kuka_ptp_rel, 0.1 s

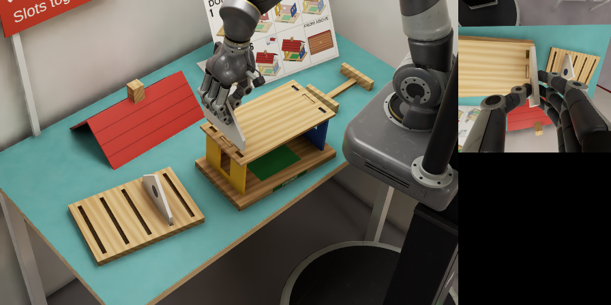R joints -6 12 24 124 -11 46 -58, 439 237 272, 4 14 -99, 27 95 14, 3, tips 0 -15 176, 30 10 178, 0 11 178, -30 11 178. Torso joints 818. Camera -325 1272 1443, 41 -57 -72, -79 -61 3

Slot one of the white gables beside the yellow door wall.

PTP_REL {A1 -0.34, A2 0.41, A3 -0.19, A4 0.52, A5 -0.54, A6 -1.03, A7 0.58}
GRIP(0.0)
